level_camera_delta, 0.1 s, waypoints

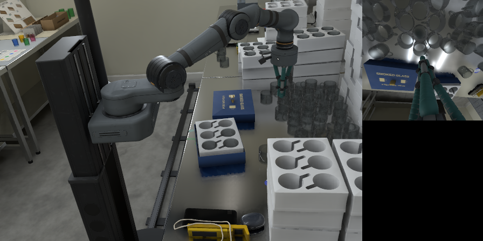R 341 671 1294, -2 100 0, 76 1 -65, 2. Base. Camera 796, -5 50 86, 99 11 0

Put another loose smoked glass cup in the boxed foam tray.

R511499507500500498498 B500500500
